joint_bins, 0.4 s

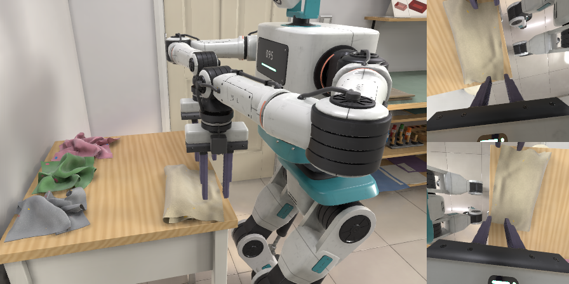R joints 88 15 -89 115 -91 89 14, 322 5 865, 0 3 -100, 100 -8 -1, 37. L joints 89 56 -89 131 90 -89 -19, 335 194 866, 0 -2 -100, -100 7 0, 37. Torso joints 303. Base. Camera 470 790 1270, -19 -89 -41, -98 21 0

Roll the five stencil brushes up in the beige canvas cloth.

123 137 132 105 124 110 97 120 120 116 136 95 131 139 105 120 131 128 128 128
